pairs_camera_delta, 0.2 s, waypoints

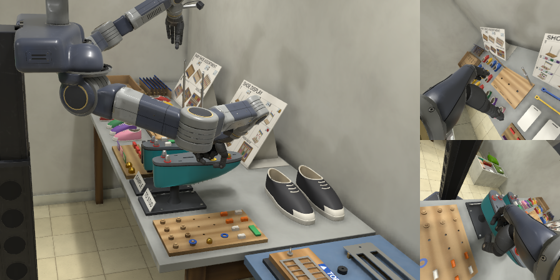R -2 82 1534, -10 93 36, -88 -26 41, 14, tips 17 26 107, 17 67 108, 6 43 74, -10 41 65, -21 39 59. L -133 -398 2078, -6 94 33, -1 33 -94, 96, tips 15 12 123, 21 -106 124, 4 -106 125, -13 -107 122, -28 -104 102. Base. Camera 753, 6 -94 -33

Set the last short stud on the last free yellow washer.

R: position x=+1 y=+43 z=-34 rotation rx=-0.4 ry=-0.6 rz=-0.3 grip=+1 thumb thumb_x=+0 thumb_y=+0 thumb_z=+0 index index_x=+1 index_y=+0 index_z=+0 middle middle_x=+0 middle_y=+0 middle_z=+0 ring ring_x=+0 ring_y=+0 ring_z=-1 little little_x=+0 little_y=+0 little_z=+0 | L: position x=+0 y=-1 z=-2 rotation rx=+0.0 ry=+0.1 rz=+0.0
